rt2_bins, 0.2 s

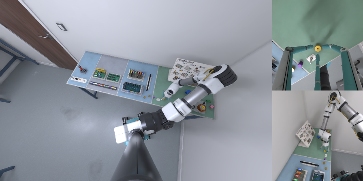R 239 -424 881, 0 0 -100, -99 14 0, 39, tips 0 -26 200, 22 13 199, -22 13 200. Base. Camera 34 -26 1927, 35 -9 -93, -27 -96 0

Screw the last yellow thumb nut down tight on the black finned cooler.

0 128 128 120 128 128 128 198 128 128 128 128 128 128 128 128 128 128 128 128
